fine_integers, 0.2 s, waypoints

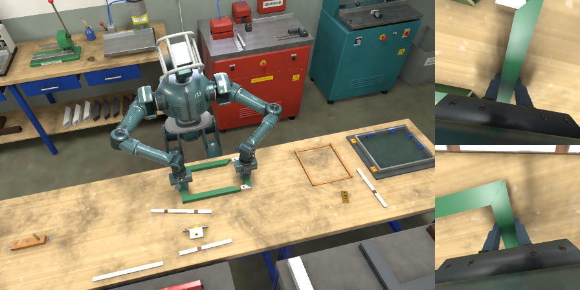R 489 -111 916, 1 0 -100, -2 -100 0, 30. L 495 219 916, 0 -3 -100, 2 100 -3, 30. Base. Camera 1459 -77 2250, -67 11 -73, 22 97 -5
48901,-11121,91624,-31375,347,-192,2958,49469,21882,91603,383,31370,-414,2960,0,0,0

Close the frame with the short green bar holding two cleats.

48911,-11064,91574,-31366,351,-204,27,49330,21500,91501,377,31415,-477,0,-13,44,8
